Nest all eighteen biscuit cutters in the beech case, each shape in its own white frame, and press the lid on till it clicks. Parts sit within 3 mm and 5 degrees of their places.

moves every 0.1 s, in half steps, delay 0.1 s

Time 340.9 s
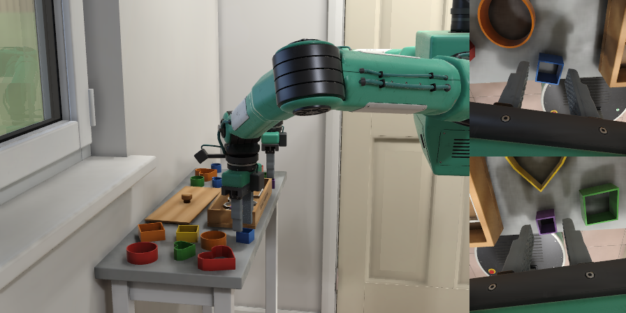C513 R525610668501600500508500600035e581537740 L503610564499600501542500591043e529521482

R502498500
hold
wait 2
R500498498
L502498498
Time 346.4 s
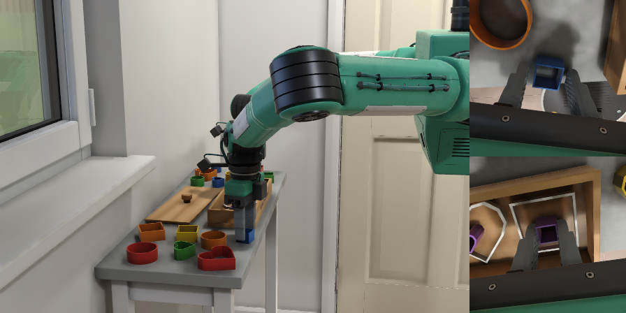C513 R509612642501600500519500598022e558539719 L504615564499600501542500591043e528523482

hold
R502498500500500500510 L500498502500500500479
R502498500500500500506
L502498500
hold
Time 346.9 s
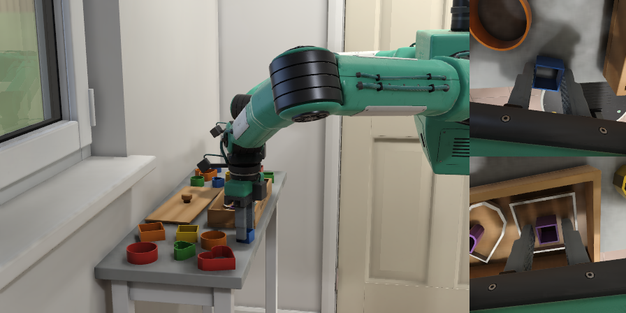C513 R509612642501600500519500598028e558539719 L504615564499600501542500591030e528523483

R502496500 L502494500
R502484500 L502482500
R502464500 L502464502500500500490
R502436500 L503440512500498500500e501468506
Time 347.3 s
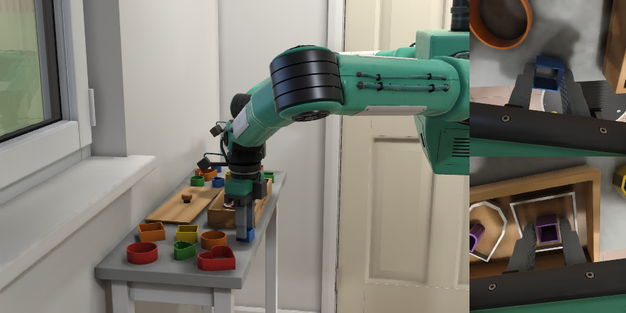C513 R509611642501600500519500598028e558539719 L504614564499600501542500591029e528522482

R499420510 L505428531500496500500
R490438543 L506444563498494500500
R479468574 L506470589498492500500
R471490594 L505488603500492500500e457492594
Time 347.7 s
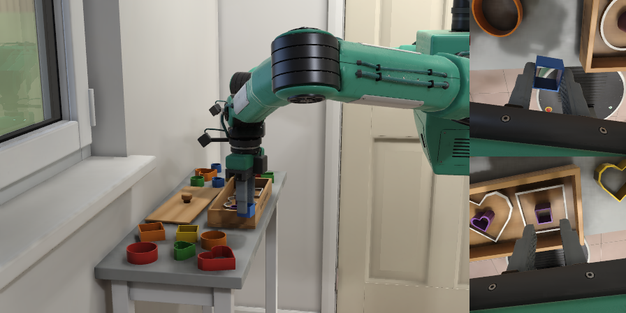C513 R508597646500600500519500598028e561532722 L505601571499600501539500592029e527516487

R469498598500500500517 L506496605500492500500e461496597
R471498598 L509496603502490500500e467500597
R471496596 L509498601502490500500e473504596
R471496596 L507498601502490502500e477510598
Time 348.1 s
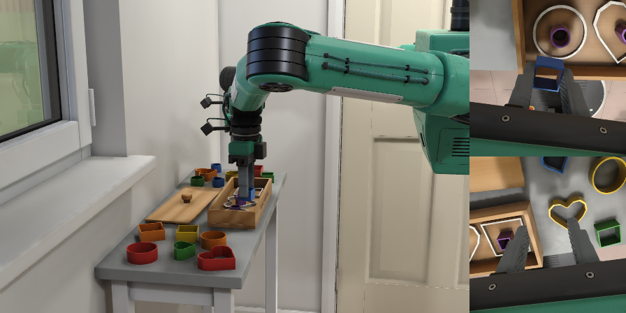C513 R501596667501600500519500598045e568532730 L505600594500600500533500595029e518514508

R471498596 L507500601500490502500e483510599
R471498596 L507500601500492500500e489508599
R469498596 L507498601502492500500e493514596
R469498596 L507498597502492500500e499512596
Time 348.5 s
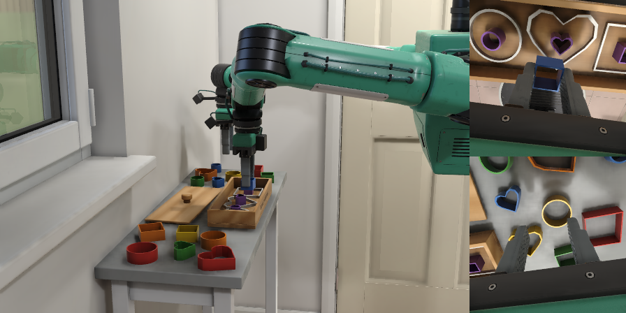C513 R494596688501600500519500598045e574532735 L506600617500600499526501597029e514516530

R472504592 L508504591502492500500
R474520584 L505510577502494502500
R478538568 L503516556502496502500
R488550539 L503518530
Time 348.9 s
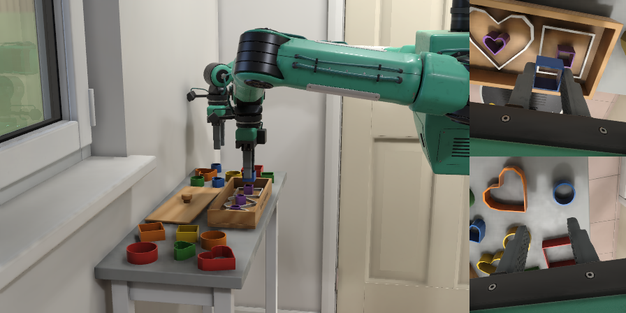C513 R487598709501600500519500598045e576533736 L507601637499600500520500598029e515519549

R497552510 L501516508502498500500
R500540498502502502500
R502522496 L500500496500500500500
R502508498 L502498498
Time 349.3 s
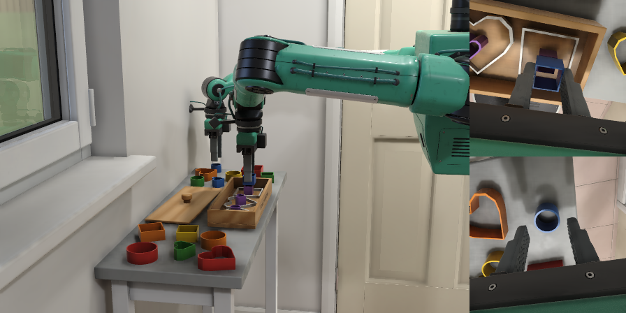C513 R485609714501600500519500598045e575538736 L507605641499600501519500598029e515522553

R502500498
hold
hold
hold
hold
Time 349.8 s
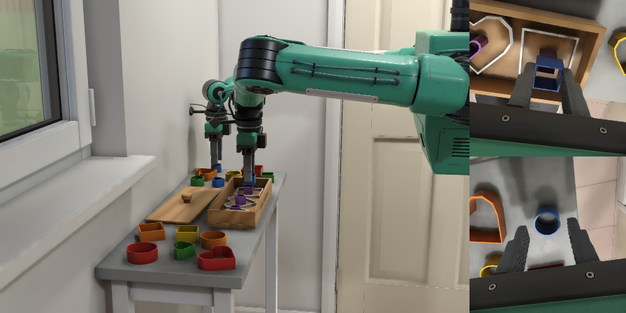C513 R486611714500600500520500598045e575539736 L507605641499600500519500598029e515522553

R500496496 L502498496
R501496494
L500498496
hold
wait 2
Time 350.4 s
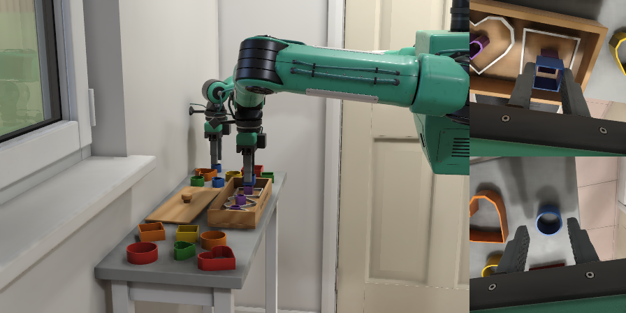C513 R485610714500600500520500598045e575539736 L507605641499600500519500598029e515522553

R502498498 L500500498
R500500500 L498502500
R500504500 L498504500
R500506500e491498493 L500506498
R502506500 L502508498
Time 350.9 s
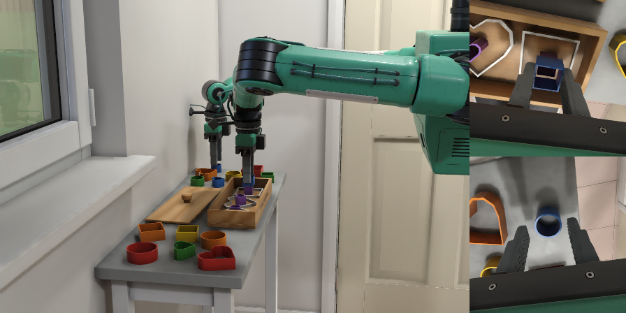C513 R485612714500600500520500598045e575539735 L506606641499600500519500598029e515522553

R502504498 L502510498
R502506498 L502510498
R500506498 L500510496
R502506498 L500508496
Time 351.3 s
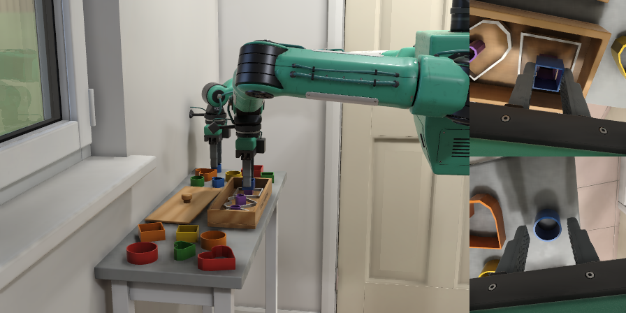C513 R485613714500600500520500598045e574539735 L507608641499600500519500598029e515524554

R502506498 L500508496
R502504498 L502510498
R500504498 L502510498e501504510
R500504498 L502508498
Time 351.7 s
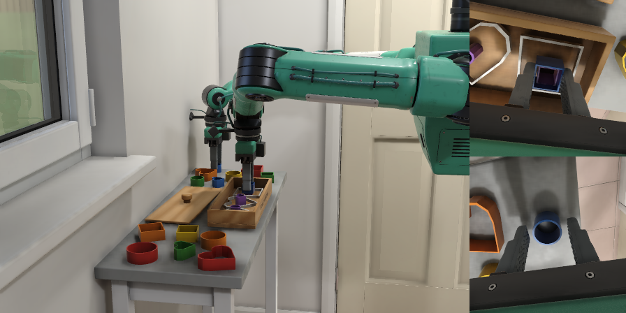C513 R485615714500600500520500598045e574540735 L507611641499600500519500598029e515525554

R502502498
L502500498
hold
hold
R502496498500500500479 L502498498500500500510
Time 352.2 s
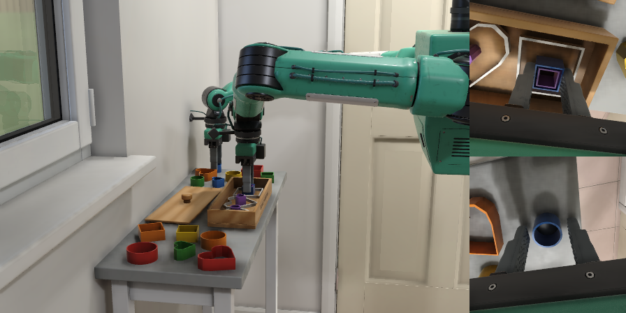C513 R485616714500600500520500598045e574540735 L507612641499600500519500598029e515525554

L502498498500500500506
hold
hold
R500494496 L500494498
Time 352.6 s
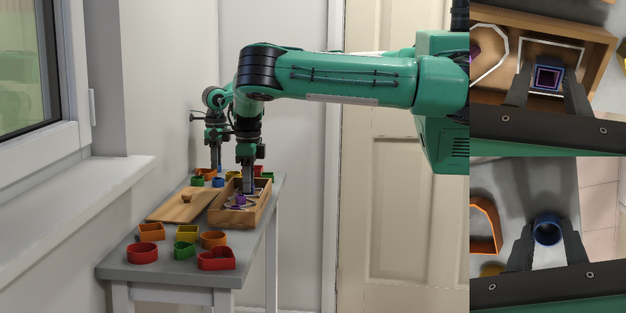C513 R485616714500600500520500598031e574540735 L507612641499600500519500598035e515525554

R500480496 L500482498
R503460494500500500490 L500464496
R506436482 L501440490
R507426463 L496428478500498500500
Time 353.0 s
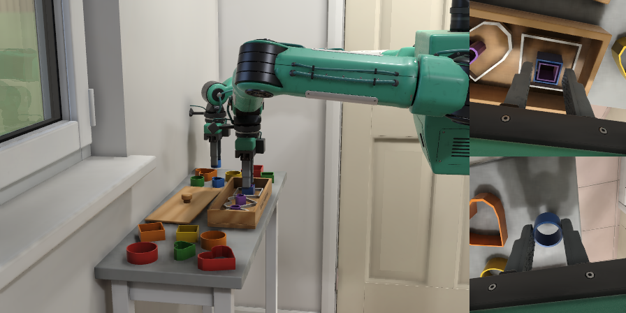C513 R485610714500600500520500598031e575538735 L506606641499600500519500598035e515523554

R511444429 L483452444e497470449
R513472403 L474486411500496500500e493486421
R514490393 L469502397500494498500e494496411
R514496391 L467502397500494500522
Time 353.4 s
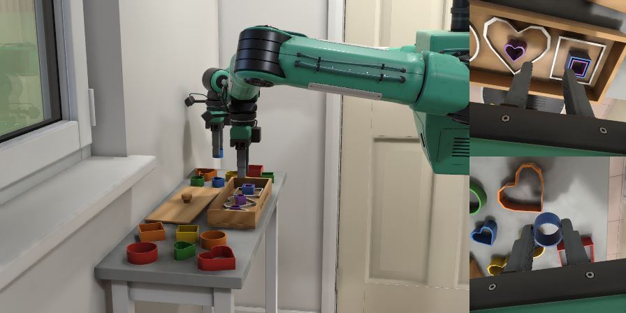C513 R487600697500600500520500598031e573533734 L502599627499600500516500599035e514517542

R516498391 L469500401500494500500
R518498393 L471502401500496500500
R516498393 L471502399500496500500e512500417
R514498391 L469502399500494500500e515500421
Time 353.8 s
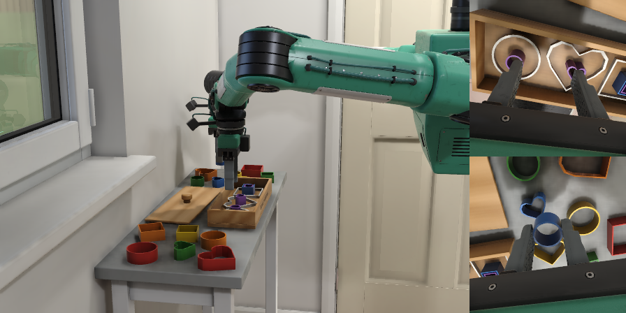C513 R491600674500600500520499598031e567533728 L495599605499600501513499599057e515517521

R516498391 L469500399498494500500e519502419
R516498393 L469502399498494500500e521506426
R516498395 L469500401500494500500e525504426
R516498393 L471502401500494500500e526506430
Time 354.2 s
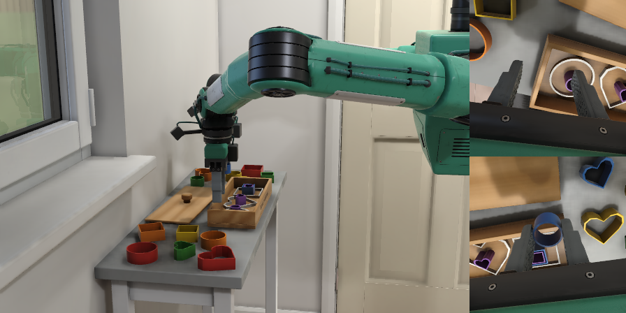C513 R493600650500600500520499598031e558534719 L488600583499600501508499600057e520516502

R516498393 L471502403500494500500e528508434
R516498393 L472502407e527508442
R516498395 L477500420498496500500
R516498395 L482500438
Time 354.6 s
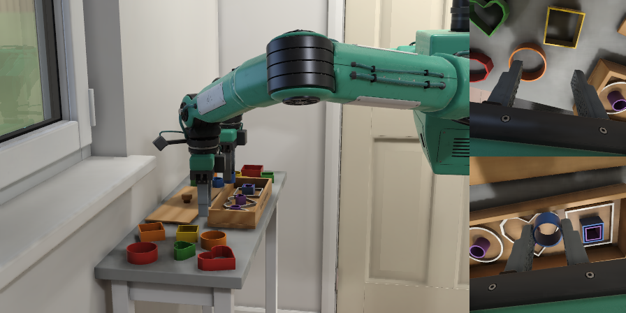C513 R496600626500600501520499598031e549534705 L482601561500600501505499600057e526517487

R515500397 L488498461500498502500
R515502403 L494498477
R514508417 L499498490
R510514437
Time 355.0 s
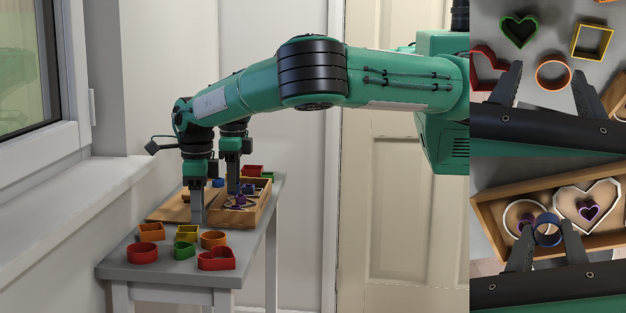C513 R499601604501600501520499598031e542535688 L479601553499600501503499600057e530518480

R507518467
R505518488
R502510498
hold
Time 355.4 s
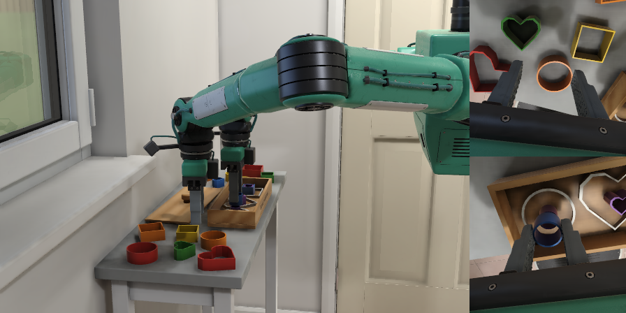C513 R500605597500600500520499598031e540537680 L479601553499600501503499600057e530519480

hold
hold
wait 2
R504500504 L501498506
R503500506
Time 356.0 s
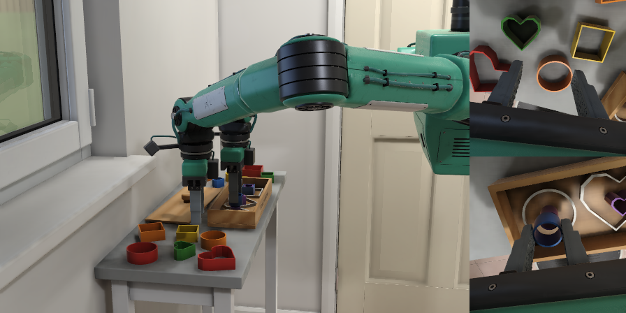C513 R500605597500600500520500598031e540538680 L479601553499600501503499600057e530519480

hold
hold
L504496500
hold
R500500500
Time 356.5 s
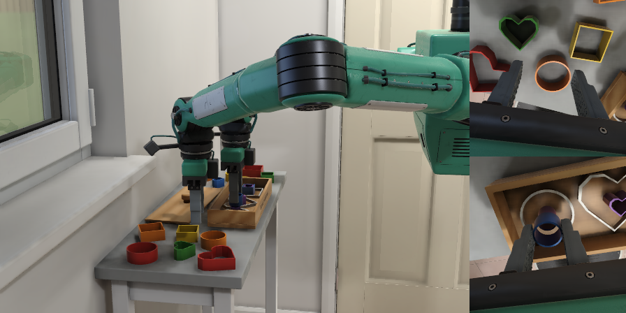C513 R500605597500600500520500598031e540538681 L479601553499600501503499600057e530519480

R500502500
R500506500
R502508502
R502510502
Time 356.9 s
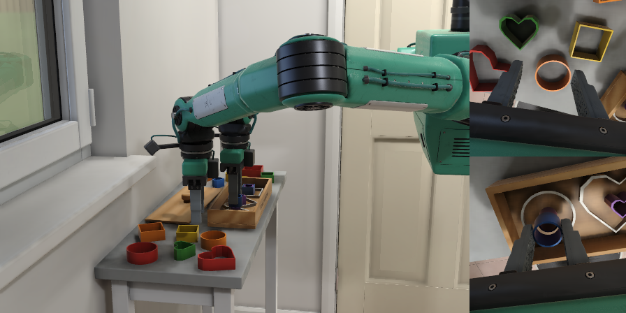C513 R500606597500600500520500598031e540538680 L479601554499600501503499600057e530518480

R502510502
R504510500
R504510500
R502510502
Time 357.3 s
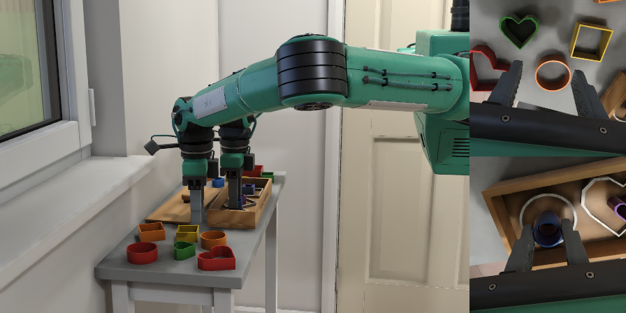C513 R500609597500600500520500598031e540540680 L479601554499600501503499600057e530518480

R502510502
R502510502
R502508500
R502506500
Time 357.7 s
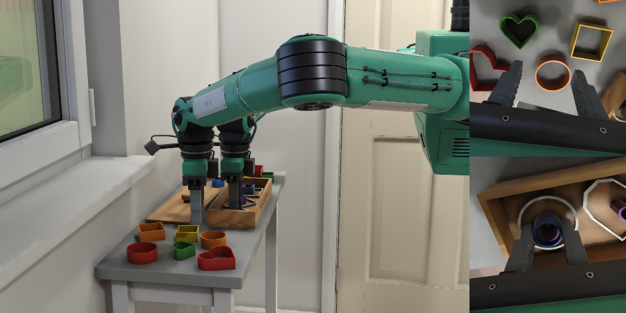C513 R500611597500600500520500598031e540541680 L479601554499600501503499600057e530518480

hold
hold
hold
R504498502500500500510
R504498502500500500506
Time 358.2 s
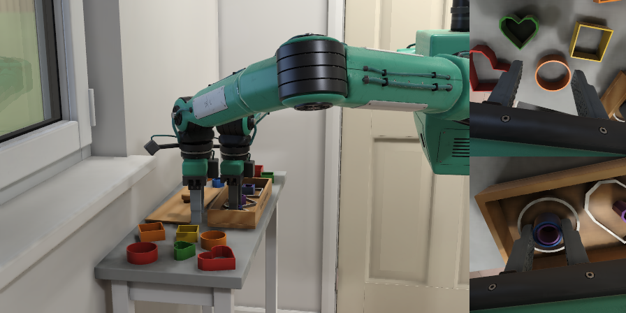C513 R500612597500600500520500598031e540542680 L479601554499600501503499600057e530518480

hold
hold
R502488500 L497498508
R502472500 L492498519
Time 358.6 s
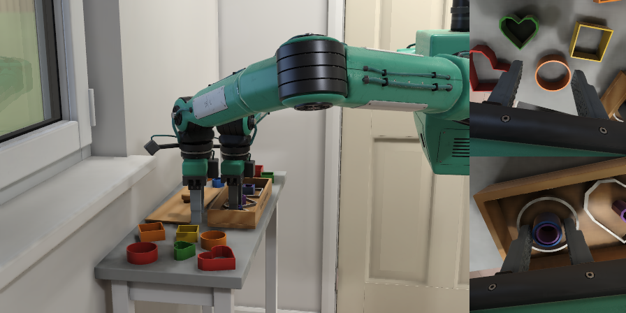C513 R500612597500600500520500598037e540542680 L479601554499600501503499600057e530518480

R503450506e499470506 L482500541
R506430519e502458518 L470504562
R512438543500498500500 L468516563
R521468578500496500500 L476532546e471518556
